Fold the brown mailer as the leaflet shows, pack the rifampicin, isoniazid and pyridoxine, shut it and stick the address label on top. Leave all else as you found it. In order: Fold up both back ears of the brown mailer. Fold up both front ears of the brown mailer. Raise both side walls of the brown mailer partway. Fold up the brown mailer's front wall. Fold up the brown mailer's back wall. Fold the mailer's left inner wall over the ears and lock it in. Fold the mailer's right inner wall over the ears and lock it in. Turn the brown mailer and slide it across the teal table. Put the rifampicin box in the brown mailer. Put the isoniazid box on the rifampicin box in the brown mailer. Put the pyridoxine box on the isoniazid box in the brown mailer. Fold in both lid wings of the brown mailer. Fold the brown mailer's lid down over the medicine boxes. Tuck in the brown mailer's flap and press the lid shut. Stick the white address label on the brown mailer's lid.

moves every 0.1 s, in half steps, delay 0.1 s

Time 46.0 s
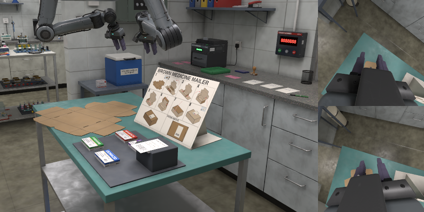C518 R488566709522587544584506446036e505534601 L443566746525590537582500443037e342538708

B509521488
B506514491
B503507495
hold
hold
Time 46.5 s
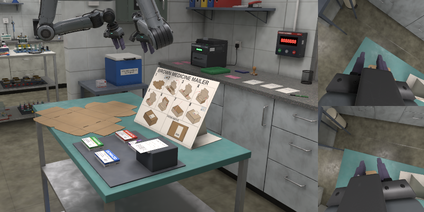C518 R486566713523587543582506443036e500534605 L442566751526590536581500441037e340538717

hold
hold
R492528471505498503500 L478524473495500504500
R484558440507496504500 L455550446489500505500
R479570423508494506500 L447562432487502506500
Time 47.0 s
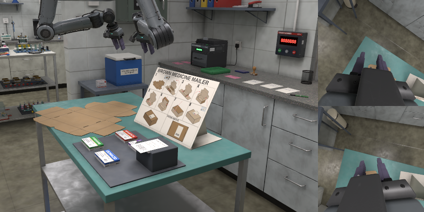C518 R484572707521586546583509445036e504529597 L437571745524592532581499441037e335536714

R482566430510494505500 L449558440490502507500
R480566431508494506500 L449558440490500507500
R479566429508494506500 L448560438490500507500
R477566428510494505500 L448558436487502506500
R473562429508494506500 L447558439487502506500
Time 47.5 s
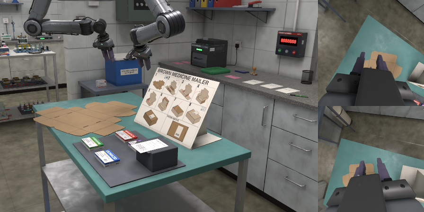C518 R479590688514583554585518451036e510518582 L423588728519596522580498440037e322530714

R468558426500496506500 L444556437488500508500
R467556429490498509500 L442554444490500507500
R460552428482500511500 L439554443488502503500
R456550427476502511500 L438554443488502501500
R451548427474502512500 L434552446488502503500e464472485
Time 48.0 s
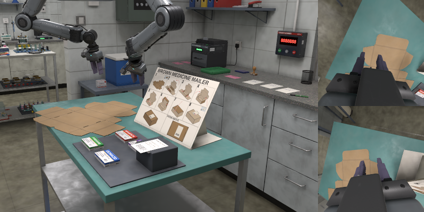C518 R470604669506588548584521450036e507514576 L408601713515598512579496439037e312523712

R452544429476502511500 L433550449488502503500e468472489
R452544429476502511500 L433550449488500501500e469472488
R450544427474502512500 L430550447488500501500e472474489
R450544427474502512500 L431548449488502503500e477478492
R452544429474502512500 L431548449487502504500
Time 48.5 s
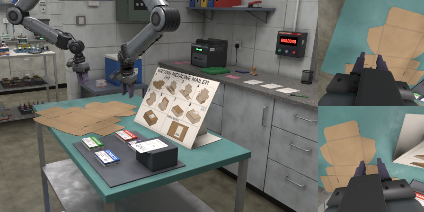C518 R456617649497597526581517444036e503516574 L389616699512599501579491439037e304516709

R451544427476502511500 L431550449488500501500
R455540432478502509500 L434546453488500501500
R471524458485502506500 L459528468
hold
hold
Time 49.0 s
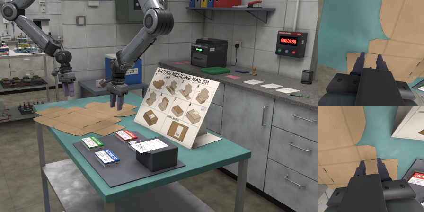C518 R446626634490599508579513440036e498518572 L374626688511599492579487440037e301513707

hold
R500518500 L502518499
R502536499 L504536499
R504542501 L506542498
R504542499 L506542498
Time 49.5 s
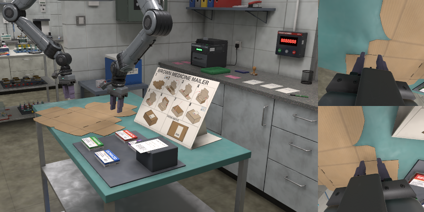C518 R446631634490599508579513440036e496520574 L375631688511599492579487440037e304516705

R502542499 L506542498
R502540499 L504540499
R502530501 L502530501
R502518501 L500518500
R500512500 L502512499
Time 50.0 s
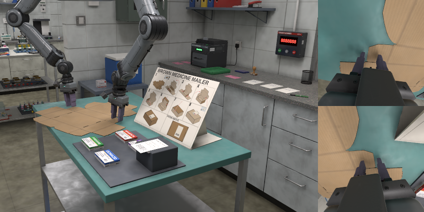C518 R447641634489599508579513440036e492524577 L376641688511599492579487440037e309521702

R500510500 L500510500
R500506500 L500506500
hold
hold
R495502504 L505502496
R490502507e498508509 L510502493
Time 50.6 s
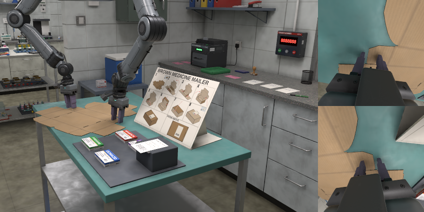C518 R447643634490599508579513440036e491525578 L376643688510599492579487440037e310522702

R484502511 L514502490
R484502511 L515502487
R488502510
hold
R493496506 L505496496
